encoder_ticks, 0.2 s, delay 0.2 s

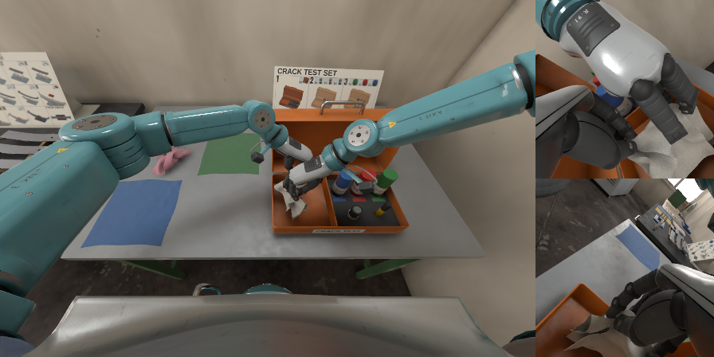R joints 119 31 -143 113 -27 15 109, 389 -88 957, 0 4 -100, 0 100 4, 0, tips 15 49 121, 29 52 124, 4 58 125. L joints 82 10 -91 76 101 -50 -31, 454 -86 957, -7 -3 -100, 0 100 -3, 0, tips 15 -46 122, 21 -55 125, 4 -54 125. Torso joints 352. Base. Head 0 54. Camera 126 0 1398, 58 0 -81, 0 -100 0
3403,2398,421,3333,1736,2224,3286,0,15,49,121,29,52,124,4,58,125,2984,2167,1013,2918,3197,1475,1694,0,15,-46,122,21,-55,125,4,-54,125,352,0,0,2048,2049,2666

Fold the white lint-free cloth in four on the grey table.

3467,2347,441,3347,1776,2231,3337,0,19,70,110,20,38,116,5,48,120,3023,2234,1037,2990,3217,1436,1712,0,19,-70,109,20,-35,116,5,-46,120,353,0,0,2048,2049,2666
